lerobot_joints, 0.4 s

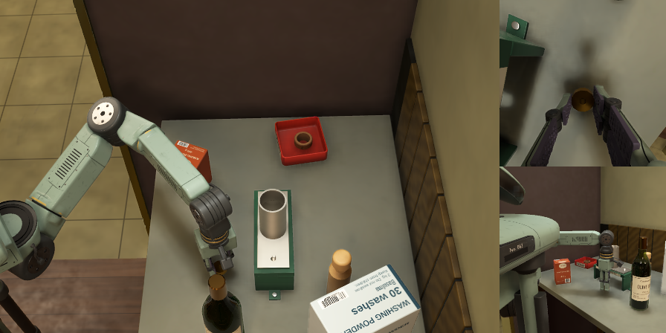R joints -25 111 81 109 68 92 16, 603 -246 48, 0 0 -100, -98 20 0, 31. Torso joints 603. Base. Camera 300 -946 1442, 30 52 -80, 84 -55 -4
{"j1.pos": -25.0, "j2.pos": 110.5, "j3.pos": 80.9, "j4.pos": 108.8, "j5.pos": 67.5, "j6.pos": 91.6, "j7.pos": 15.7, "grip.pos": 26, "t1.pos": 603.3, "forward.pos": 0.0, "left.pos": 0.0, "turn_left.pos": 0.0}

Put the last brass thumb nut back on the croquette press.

{"j1.pos": -22.0, "j2.pos": 114.3, "j3.pos": 76.3, "j4.pos": 100.0, "j5.pos": 63.5, "j6.pos": 98.3, "j7.pos": 2.0, "grip.pos": 0, "t1.pos": 602.9, "forward.pos": -0.1, "left.pos": -0.1, "turn_left.pos": 0.0}
